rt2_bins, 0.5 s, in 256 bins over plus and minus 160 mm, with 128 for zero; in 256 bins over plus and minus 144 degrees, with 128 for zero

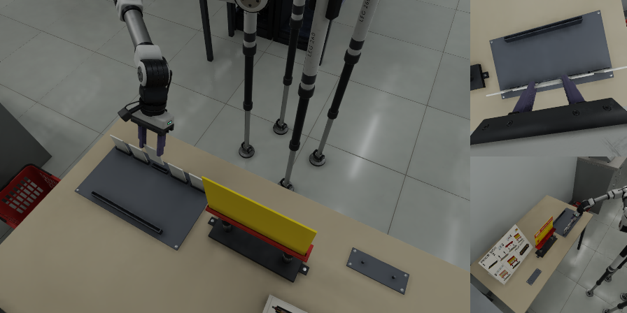R 707 82 127, 40 14 -91, 36 -93 1, 51. Base. Camera 833 645 869, -33 -43 -84, -76 64 -3

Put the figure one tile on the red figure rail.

0 114 179 203 128 128 128 148 128 128 128
